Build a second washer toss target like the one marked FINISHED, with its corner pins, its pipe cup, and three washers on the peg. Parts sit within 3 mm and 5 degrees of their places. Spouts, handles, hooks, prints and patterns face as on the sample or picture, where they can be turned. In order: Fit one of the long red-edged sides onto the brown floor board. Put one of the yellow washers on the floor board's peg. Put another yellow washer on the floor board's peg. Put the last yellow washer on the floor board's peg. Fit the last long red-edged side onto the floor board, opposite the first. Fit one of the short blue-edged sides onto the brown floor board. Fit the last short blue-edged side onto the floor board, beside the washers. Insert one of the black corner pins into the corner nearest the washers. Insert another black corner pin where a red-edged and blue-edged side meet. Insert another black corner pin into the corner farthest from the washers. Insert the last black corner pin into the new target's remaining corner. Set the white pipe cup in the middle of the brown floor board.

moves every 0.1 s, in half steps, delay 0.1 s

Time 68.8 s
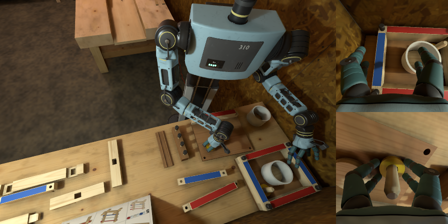C560 R571718323500600500415500448053t519465630i519534631m481534631r481466631e508656366 L674690297522571433405500470099t519557631i519442631m481442631r481558631e637652406

R495402502t499500500e490496488 L418504474500530500500t500489500i500511500m500511500r500489500
R483384505494496498500t499500500e476498489 L395506466502538501500t500489500i500511500m500511500r500489500
R468384505489492494500t500500501e457500495 L380508460502544501500t500489500i500511500m500511500r500489500
R443412511481484487500 L373510457502546501500t500489500i500511500m500511500r500489500
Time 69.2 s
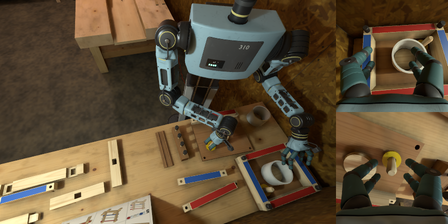C560 R570702323501600497415500447055t518464630i519535631m481535631r481464631e504656365 L660691292510571430401500486073t519544631i519454631m481454631r481545631e639653404

R420446515475478482500 L369510456502548501500t500490500i500511500m500511500r500489500
R405474520470474478500 L367510455502548501500t500495500i500504500m500504500r500496500
R399486520469472476500 L365508454500550500500t500497500i500505500m500505500r500495500
R397492519469472474500 L365508454500550500500t500497499i500505499m500505499r500495499e520510435
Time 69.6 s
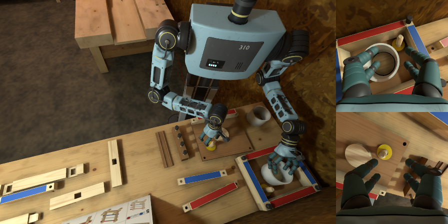C560 R558693325513598484422500437056t519464631i519535631m481535631r481464631e483656374 L638693284491572431401500513053t519533631i519464631m481464631r481536632e641654397

R397494519470472472500 L368508453502548501500t500490498i500514497m500514497r500486497
R399494520471472470500e335404576 L368508453502548501500t500497499i500505499m500505499r500495499
R399492520471472468500 L368508453502548501500t500503500i500498500m500498500r500502500
R399492520472470466500 L368508453502550501500t500505501i500495501m500495501r500505501
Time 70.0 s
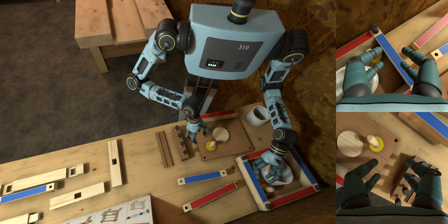C560 R541692327532590471433500426056t519464631i519535631m481535631r481464631e456642386 L615695276473573437408500540039t519528630i519473630m481473630r481527630e642656384

R401492519474470467500 L368508453502550501500
R410492518478474468500 L368510453500550500500
R420492513481478472500 L371508452500548500500
R440494507487484478500 L371508452500548500500
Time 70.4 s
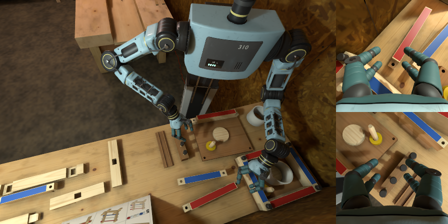C560 R526691330554577466446500416056t519464631i519535631m481535631r481464631e438617391 L592697268457573448423500564047t519532631i519469631m481469631r481531631e638657368

R457496501490492486500 L369508451500548500500
L369510451500548500500
R491500501 L372510453500548500500
L386512458501542498500
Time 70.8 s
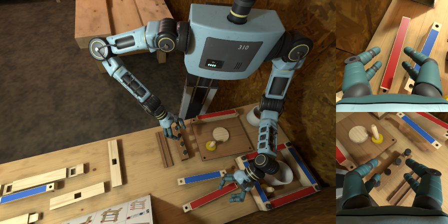C560 R519690330561571466451500413056t519464631i519535631m481535631r481464631e436609390 L570699260444574462443500582047t519532631i519468631m481468631r481531631e627653350

L402516464500536500500
L430518476500526500500
L456518486500516500500
L481512495
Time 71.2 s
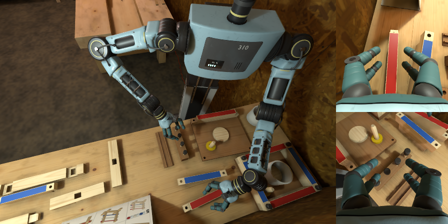C560 R519690330562571465451500413056t519464631i519535631m481535631r481464631e436609390 L554702254438574474461500592047t519532631i519468631m481468631r481531631e617646337

R503498503
hold
hold
hold
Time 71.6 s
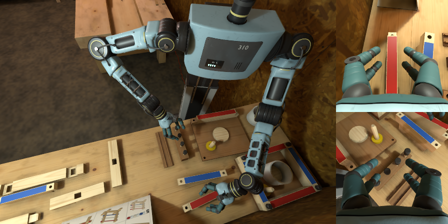C560 R519690331562571466451500413056t519464631i519535631m481535631r481464631e436609390 L552703253438574475463500593047t519532631i519468631m481468631r481531631e615645336

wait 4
R506498502
hold
R506498502
hold
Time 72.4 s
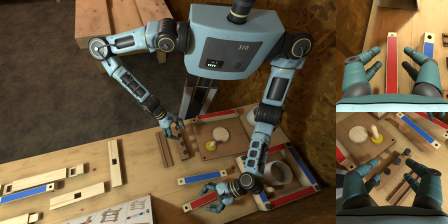C560 R519690330562571465451500413056t519464631i519535631m481535631r481464631e436609390 L552703253438574475462500593047t519532631i519468631m481468631r481531631e615645336

hold
hold
L501514503
L501530503
L502548501
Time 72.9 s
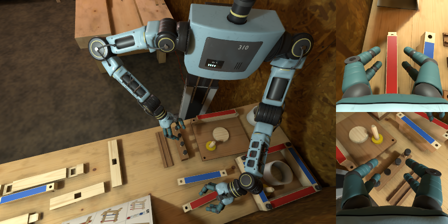C560 R519690331562571466451500413056t519464631i519535631m481535631r481464631e436610390 L552706254438574475462500593047t519532631i519468631m481468631r481531631e614645336

L502558501
L501558503
L501548503t500495500i500505500m500505500r500495500
L501530503
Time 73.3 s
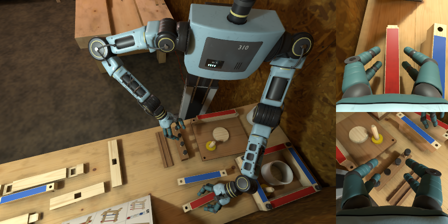C560 R519690330562571466451500413056t519464631i519535631m481535631r481464631e436610390 L552715253438574475463500593046t519531631i519469631m481469631r481531631e609641332

L503516503t500495500
Lt500495500i500505500m500505500r500495500
L503500503t500495500i500505500m500505500r500495500
Lt500495500i500505500m500505500r500495500
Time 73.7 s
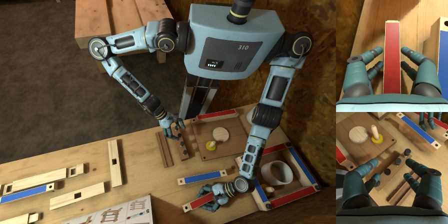C560 R519690331562571466451500413056t519464631i519535631m481535631r481464631e436610390 L552717253438574475463500593033t519524631i519475631m481475631r481525631e608639331

Lt500495500i500505500m500505500r500495500
Lt500495500i500504500m500504500r500495500
Lt500501500i500499500m500499500r500495500
Lt500494498i500509498m500509498r500492498
Lt500488496i500518494m500518494r500484494
Lt500483494i500526490m500526490r500476490
